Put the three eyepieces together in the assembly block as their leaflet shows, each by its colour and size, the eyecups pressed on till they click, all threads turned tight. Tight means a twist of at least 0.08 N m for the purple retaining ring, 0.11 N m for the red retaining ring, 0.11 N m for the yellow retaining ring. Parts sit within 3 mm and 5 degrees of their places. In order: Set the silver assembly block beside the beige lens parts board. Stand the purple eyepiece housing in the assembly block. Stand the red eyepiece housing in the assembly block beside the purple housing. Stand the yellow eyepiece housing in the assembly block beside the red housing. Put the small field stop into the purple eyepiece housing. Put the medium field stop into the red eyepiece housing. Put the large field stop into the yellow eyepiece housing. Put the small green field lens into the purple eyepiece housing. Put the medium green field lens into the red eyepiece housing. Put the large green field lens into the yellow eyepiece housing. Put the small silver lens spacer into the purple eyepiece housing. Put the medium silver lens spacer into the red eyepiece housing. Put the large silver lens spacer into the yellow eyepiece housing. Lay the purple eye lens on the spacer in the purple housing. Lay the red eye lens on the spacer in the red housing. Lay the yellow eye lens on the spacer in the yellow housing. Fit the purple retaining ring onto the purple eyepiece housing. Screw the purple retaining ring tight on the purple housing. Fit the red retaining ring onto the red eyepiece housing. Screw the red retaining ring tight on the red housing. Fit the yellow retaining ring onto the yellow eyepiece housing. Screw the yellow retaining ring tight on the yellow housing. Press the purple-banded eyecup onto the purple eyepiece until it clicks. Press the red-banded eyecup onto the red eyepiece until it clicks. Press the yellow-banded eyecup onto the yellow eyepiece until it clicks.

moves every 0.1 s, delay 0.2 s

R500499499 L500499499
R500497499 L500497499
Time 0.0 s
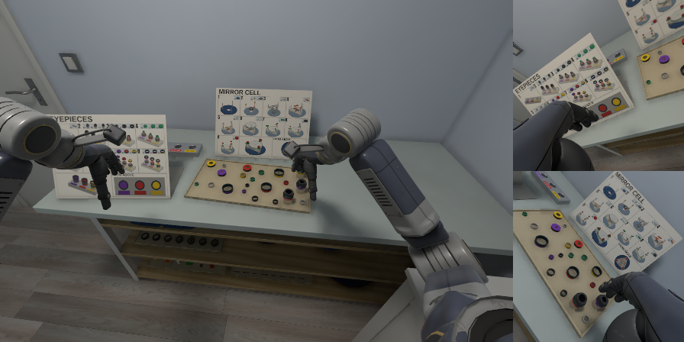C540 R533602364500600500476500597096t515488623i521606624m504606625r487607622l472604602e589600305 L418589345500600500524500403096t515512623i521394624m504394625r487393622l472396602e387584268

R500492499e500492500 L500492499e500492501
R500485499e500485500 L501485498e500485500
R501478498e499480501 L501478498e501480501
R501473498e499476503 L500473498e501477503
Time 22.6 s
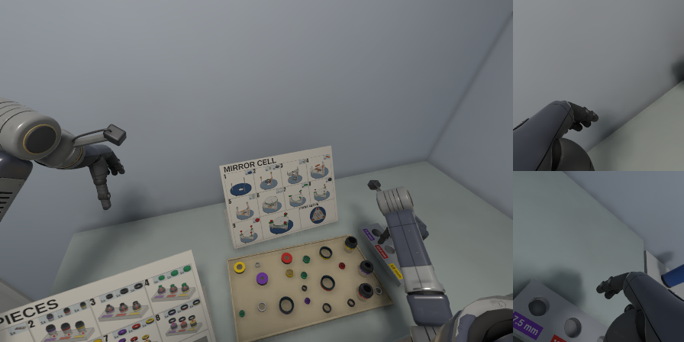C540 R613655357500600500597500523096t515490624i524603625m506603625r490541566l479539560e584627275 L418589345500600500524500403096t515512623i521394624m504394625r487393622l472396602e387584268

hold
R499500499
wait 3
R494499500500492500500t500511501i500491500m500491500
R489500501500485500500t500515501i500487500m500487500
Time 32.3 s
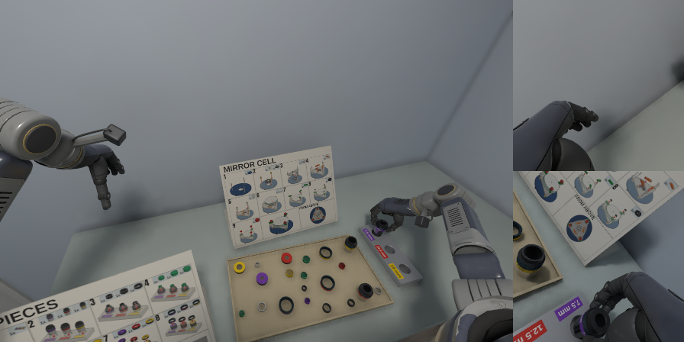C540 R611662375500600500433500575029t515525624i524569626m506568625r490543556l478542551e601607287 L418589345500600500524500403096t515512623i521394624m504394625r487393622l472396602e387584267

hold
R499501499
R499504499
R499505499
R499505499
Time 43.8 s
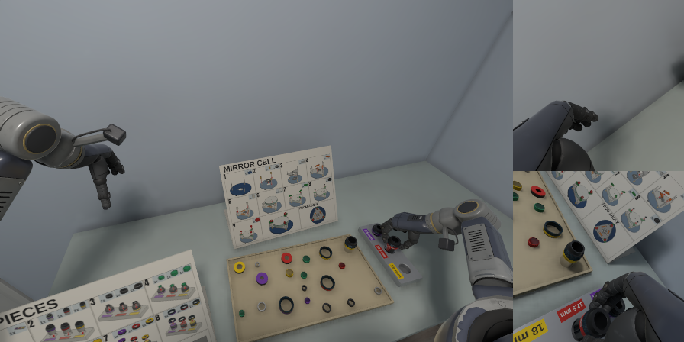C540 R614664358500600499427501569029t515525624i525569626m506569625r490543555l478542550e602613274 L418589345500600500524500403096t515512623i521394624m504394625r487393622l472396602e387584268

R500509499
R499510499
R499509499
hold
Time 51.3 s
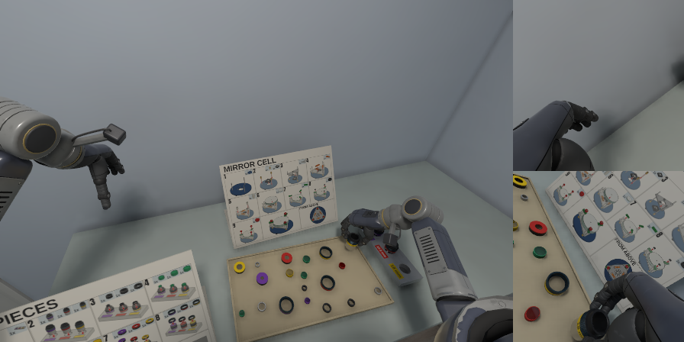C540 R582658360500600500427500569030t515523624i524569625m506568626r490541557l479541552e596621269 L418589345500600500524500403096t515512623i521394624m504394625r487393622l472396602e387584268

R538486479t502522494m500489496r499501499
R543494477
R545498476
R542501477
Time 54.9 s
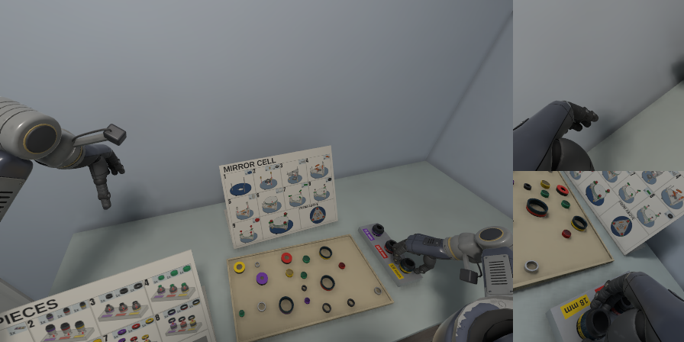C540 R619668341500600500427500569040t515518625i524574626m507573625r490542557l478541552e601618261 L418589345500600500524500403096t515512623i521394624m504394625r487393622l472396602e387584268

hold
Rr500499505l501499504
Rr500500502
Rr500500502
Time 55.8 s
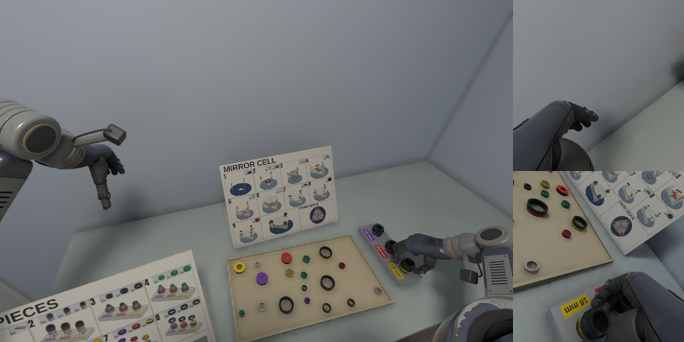C540 R619666341500600500427500569041t516519625i524575626m507575625r490541566l479539559e601618261 L418589345500600500524500403096t515512623i521394624m504394625r487393622l472396602e387584268

R472477494500489500500e501500496
R479486495500491500500
hold
R499499499
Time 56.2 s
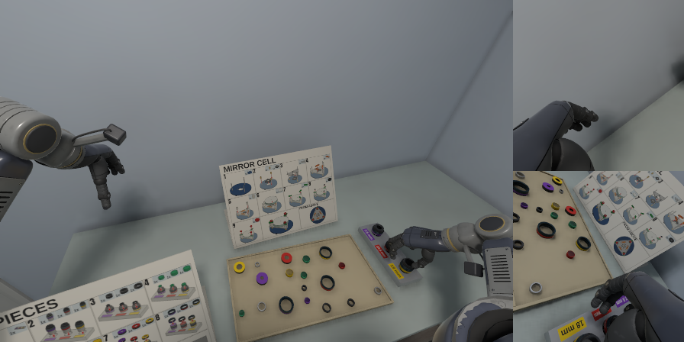C540 R611657340501600500419501559041t515519625i524575626m507575625r490541566l479539559e602618259 L418589345500600500524500403096t515512623i521394624m504394625r487393622l472396602e387584268

hold
hold
Rt499497501i499504501m499496498
Rt500487501i497515501m498483487
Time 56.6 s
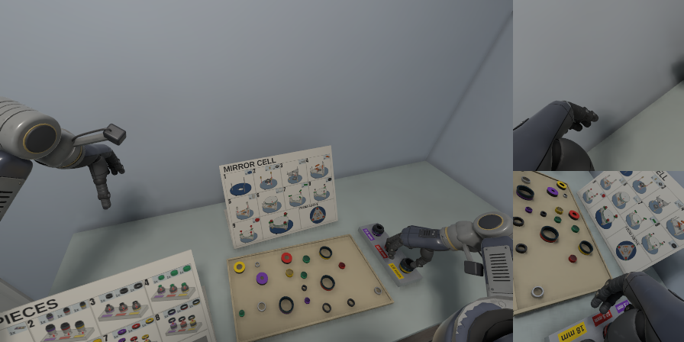C540 R610657340500600500419500559041t515519625i524575626m507575625r490541566l479539559e601618259 L418589345500600500524500403096t515512623i521394624m504394625r487393622l472396602e387584268

Rt500477500i495524500m499470468
Rt500474498i492525497m500474458
Rt500480497i494517497m501486464
Rm501497484
Rm501499494
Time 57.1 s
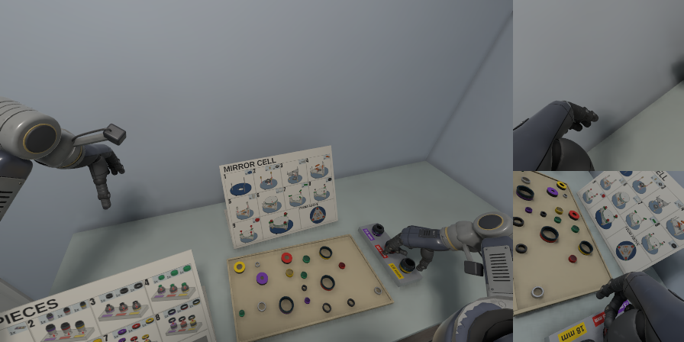C540 R610657340500600500419500559063t515494625i517601625m505544588r490541566l479539559e602618259 L418589345500600500524500403096t515512623i521394624m504394625r487393622l472396602e387584268

Rm500500496
R498499499t500508501i500497501
R486499497500494500500t500516501i499489501
R472498494500488500500t500516499i500488501
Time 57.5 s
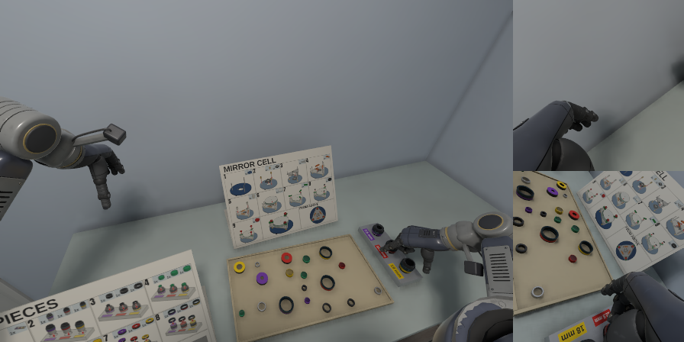C540 R610657340500600500419500559071t515488623i516604624m506543576r490541566l479539559e601618259 L418589345500600500524500403096t515512623i521394624m504394625r487393622l472396602e387584268

R465498493501486500500t500513493i500489498
R464499493500485500500t500513485i500490490
R464499493500485500500t501510485i501487483
R465499493500485501500t501511489i501489485e496503502
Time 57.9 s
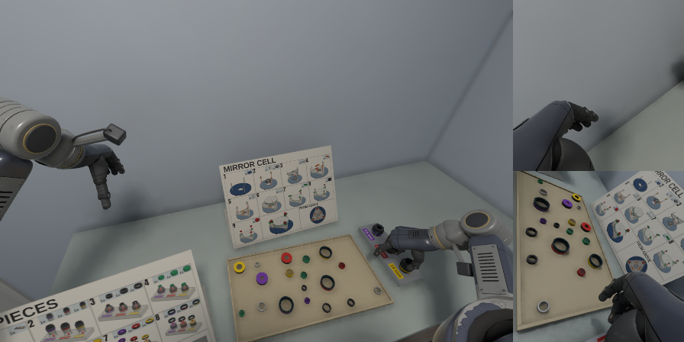C540 R598657338501600500410500544044t515507620i515590625m506543574r490541566l479539559e598621259 L418589345500600500524500403096t515512623i521394624m504394625r487393622l472396602e387584268

R465500493500485501500t501512495i501490491e497502503
R465499493500485500500i501490497
R465499493500485500500t500504499i500494499
R465499493500485500500i500495500
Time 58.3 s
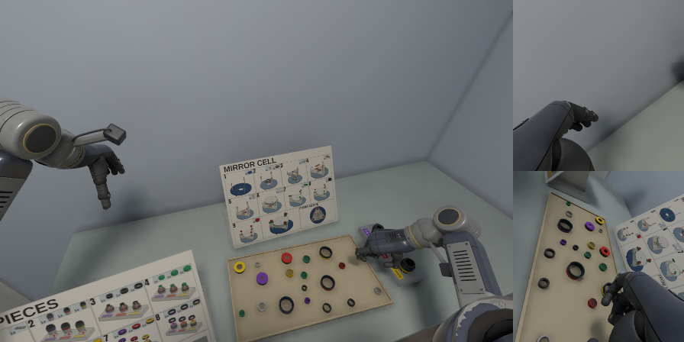C540 R583657335500600500403500522022t516522607i516575608m506543574r490541566l479539559e596622260 L418589345500600500524500403096t515512623i521394624m504394625r487393622l472396602e387584268

R465500493500485501500i500496500
R465500493500485501500
R465499493500485500500t501503500i500498500e498500511
R465499493500485500500t500502499i500498499e499499512
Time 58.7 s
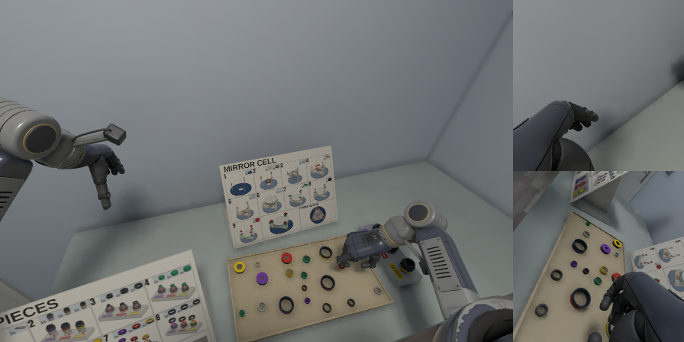C540 R567657332500600500400500499017t516524606i517568608m506543574r490541566l479539559e594624263 L418589345500600500524500403096t515512623i521394624m504394625r487393622l472396602e387584268

R465500493500485500500t501508497i502491496m500500498r500500498l500500499e497499514
R465502493500486500500t500501499i500498499m500501500r500499500l500500501
R467506493500487501500t501507499i501494498m500500498r500500498l500500499
R470511494500487501500t500498502i499505502m500500502r500500501l500500501
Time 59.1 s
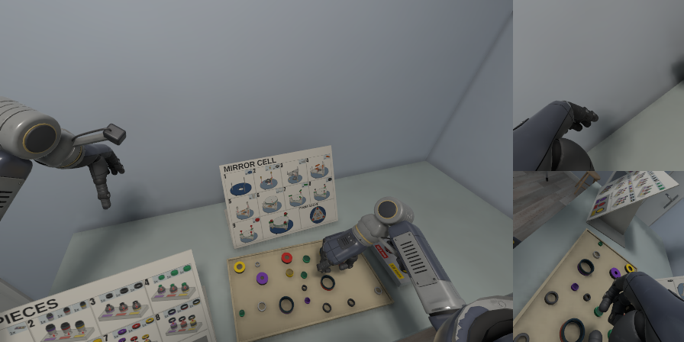C540 R552657330501600500403501476009t517528605i518563606m506543573r490541565l479539559e592624268 L418589345500600500524500403096t515512623i521394624m504394625r487393622l472396602e387584268

R475516495500489500500
R480519496500492500500
R488521497500495500500
R494521498500497500500
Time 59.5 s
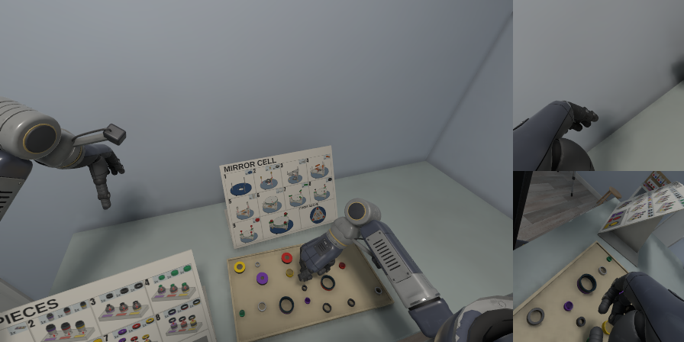C540 R539663327500600500409500459011t517528606i518566607m506543574r490540566l478539560e589625273 L418589345500600500524500403096t515512623i521394624m504394625r487393622l472396602e387584268

R498517498l501500500
R500513498
R501507499
hold
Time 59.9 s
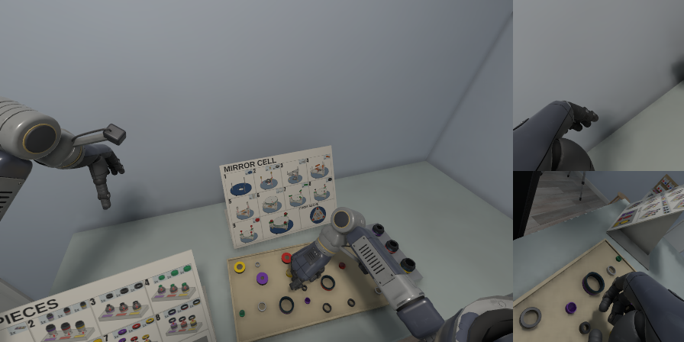C540 R537671327500600500411500455012t517527606i517567607m506543575r490540566l479539560e586627272 L418589345500600500524500403096t515512623i521394624m504394625r487393622l472396602e387584268

hold
R500506499
R500512499
R500512499e500500500
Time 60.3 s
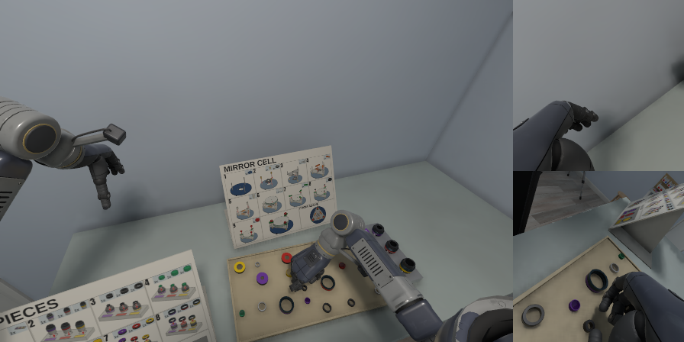C540 R537673327500600500410500456012t517527606i517567607m506543575r490540566l479539560e586627272 L418589345500600500524500403096t515512623i521394624m504394625r487393622l472396602e387584268

R500509499e501499501
R501505499
hold
hold
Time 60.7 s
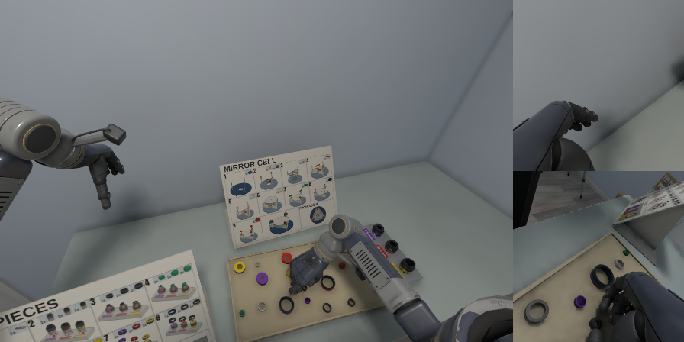C540 R537678327500600500410500456012t517527606i517567607m506543575r490540566l479539560e586627271 L418589345500600500524500403096t515512623i521394624m504394625r487393622l472396602e387584268

hold
Rt500505500i500495500
hold
hold
Ri500495500
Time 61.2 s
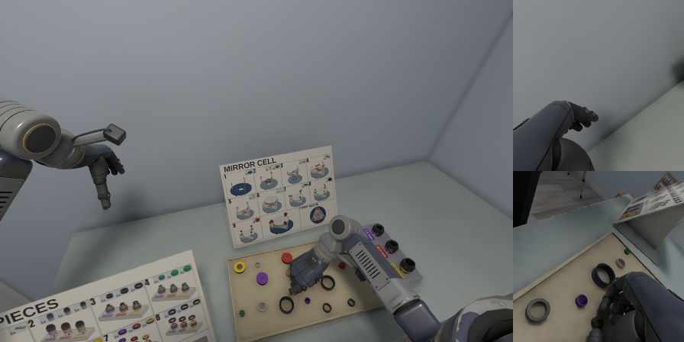C540 R537678327500600500410500456008t517530606i518564608m506543575r490540566l479539560e586627271 L418589345500600500524500403096t515512623i521394624m504394625r487393622l472396602e387584268

Rt500501500i500495500
Rt500501500
Rt501503500i501495500
Rt500500499i500499499m500501500
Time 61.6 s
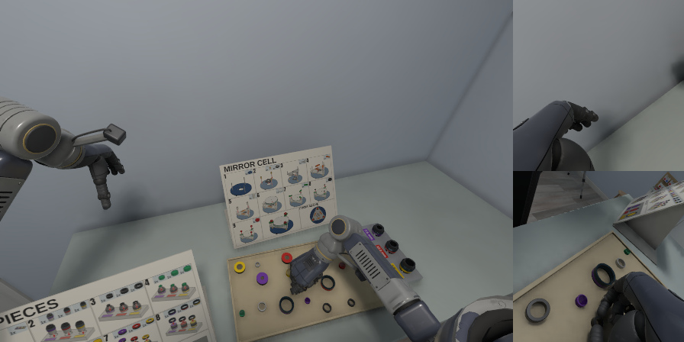C540 R537678327500600500410500456004t517532607i518559608m506543574r490540566l479539560e586627271 L418589345500600500524500403096t515512623i521394624m504394625r487393622l472396602e387584268

Rt501502498i501497498m500500498r500500498l500500498
Rt501503497i501496497m500500497r500500497
Rt501505498i501495498m500500497l501500497
Rt500504498m500500497r500500497
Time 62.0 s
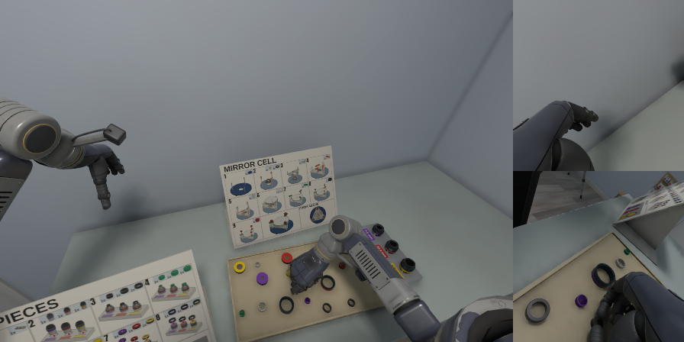C540 R537678327500600500410500456003t518533606i519559608m506543573r490540564l479539558e586627271 L418589345500600500524500403096t515512623i521394624m504394625r487393622l472396602e387584268

Rm500500497r500500497l501501497
Rm500500497
Rm500500497r500500497l500500498
R500496499m500500497l500500498
